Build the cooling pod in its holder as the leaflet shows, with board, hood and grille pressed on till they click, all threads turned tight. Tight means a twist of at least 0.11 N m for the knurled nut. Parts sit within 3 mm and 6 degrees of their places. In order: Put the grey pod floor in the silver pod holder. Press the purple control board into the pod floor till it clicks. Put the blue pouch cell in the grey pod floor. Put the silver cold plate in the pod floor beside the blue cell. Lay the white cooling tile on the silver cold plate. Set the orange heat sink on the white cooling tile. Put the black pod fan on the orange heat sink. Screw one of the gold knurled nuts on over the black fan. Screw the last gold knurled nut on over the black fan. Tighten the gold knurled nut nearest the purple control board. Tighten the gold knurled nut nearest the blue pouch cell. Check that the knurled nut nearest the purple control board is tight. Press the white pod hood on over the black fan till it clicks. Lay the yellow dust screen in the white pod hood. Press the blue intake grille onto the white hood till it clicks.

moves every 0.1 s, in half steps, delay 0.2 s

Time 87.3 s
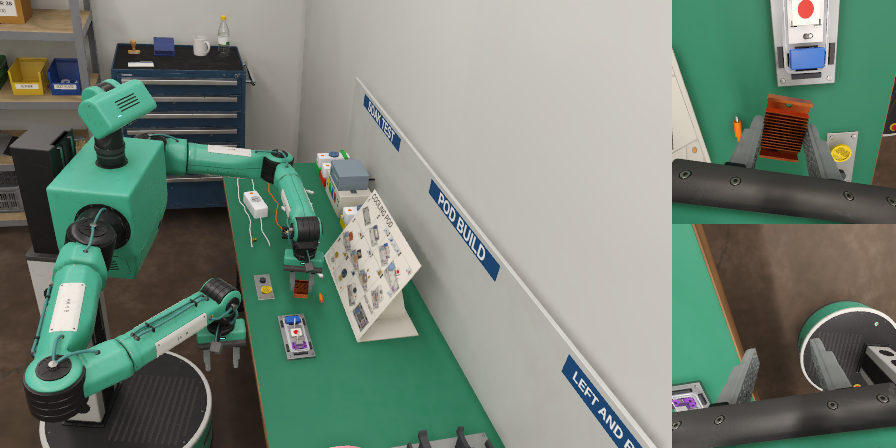C532 R456765497501600500403501475055e394709427 L501770577499600501400499496041e472715670

L492510411498478499500
L496524442498486499500
L499528469498492499500
L498516489
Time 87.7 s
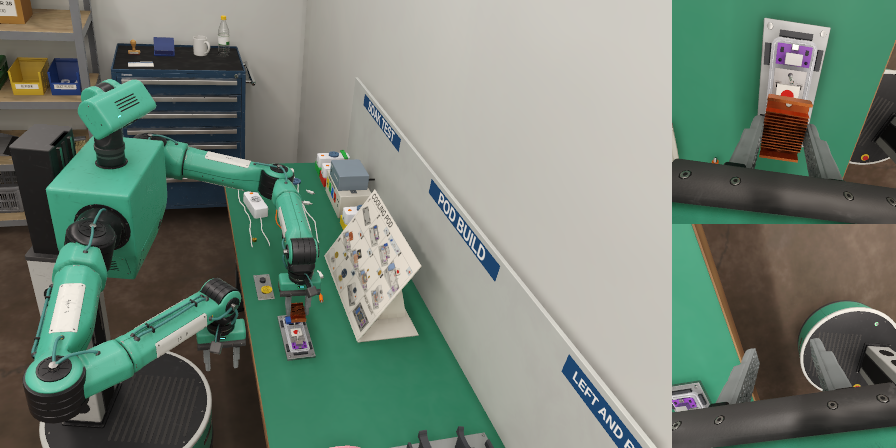C532 R456765497501600500403501475055e394709427 L500771554499600500402499478041e474716646

hold
hold
hold
hold
L499498504
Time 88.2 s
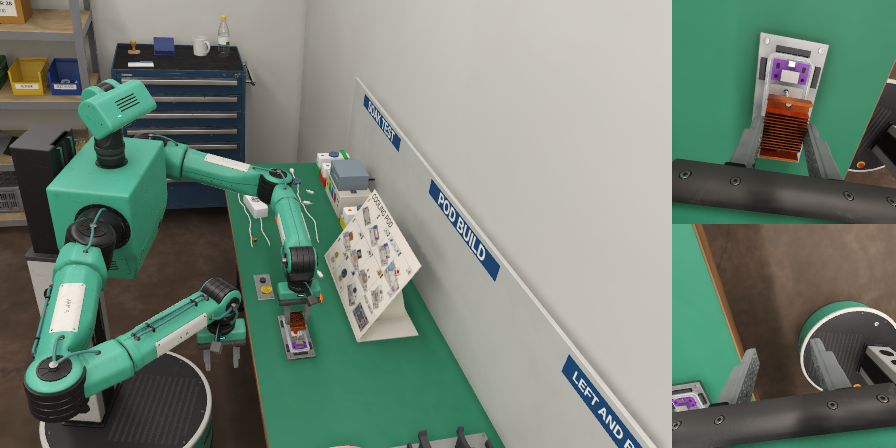C532 R456765497501600500403501475055e395709427 L500775551500600500403500476041e473718641

R499498504
L499498504
L498498503
hold
hold
